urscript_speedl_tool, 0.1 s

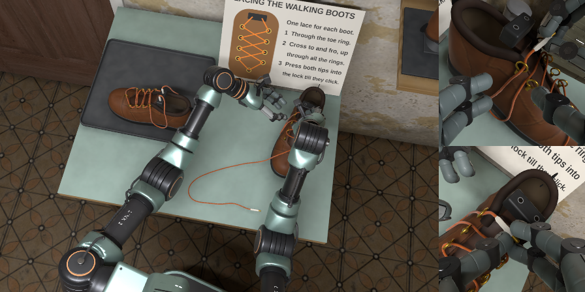R 272 1226 570, 16 78 60, 85 -42 32, 0, tips 0 -8 145, 12 7 146, -12 3 145. L 198 1251 605, 81 57 -12, 9 -32 -94, 35, tips 0 27 145, 12 -26 147, -12 -26 146. Base. Camera 2144, 1 93 36, 100 -1 0

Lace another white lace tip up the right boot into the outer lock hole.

speedl(in_tool([-0.009, 0.021, -0.012, 0.00, 0.00, 0.00]), a=5) # right
rq_move(255) # right
set_thumb([0.000, 0.000, 0.000]) # right
set_index([0.000, 0.000, 0.000]) # right
set_middle([0.000, 0.000, 0.000]) # right
speedl(in_tool([0.000, 0.000, 0.000, 0.00, 0.00, 0.00]), a=5) # left
rq_move(182) # left
set_thumb([0.000, 0.000, 0.000]) # left
set_index([0.000, 0.000, 0.000]) # left
set_middle([0.000, 0.000, 0.000]) # left
set_base([0.000, 0.000, 0.00])
